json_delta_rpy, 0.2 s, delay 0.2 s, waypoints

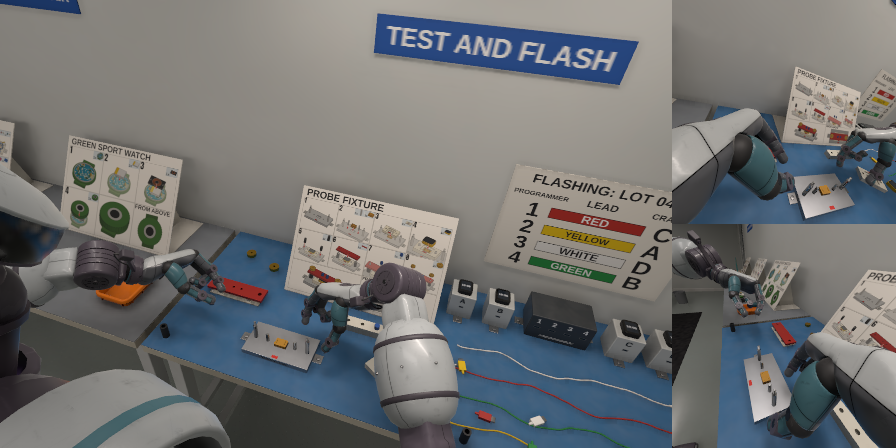R 593 -83 86, -39 22 -89, 46 89 1, 45, tips 21 13 153, 21 103 154, 9 54 93. L 535 170 130, 14 -78 -61, -98 -17 0, 8, tips 21 -38 154, 23 -78 155, 9 -54 93. Camera 50 -398 858, 72 37 -59, 49 -87 4

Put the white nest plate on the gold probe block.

{"right": {"position": {"x": 5.8, "y": -14.9, "z": -0.7}, "rotation": {"roll": -0.2, "pitch": 0.2, "yaw": 9.9}, "thumb": {"thumb_x": 0.1, "thumb_y": 1.0, "thumb_z": 0.0}, "index": {"index_x": 0.0, "index_y": 0.2, "index_z": 0.0}, "middle": {"middle_x": 0.0, "middle_y": 0.0, "middle_z": -0.7}}, "left": {"position": {"x": -0.3, "y": 0.0, "z": -0.4}, "thumb": {"thumb_x": 0.1, "thumb_y": 0.0, "thumb_z": -0.8}, "index": {"index_x": -0.1, "index_y": 0.1, "index_z": 0.0}, "middle": {"middle_x": 0.0, "middle_y": 0.5, "middle_z": -0.6}}}
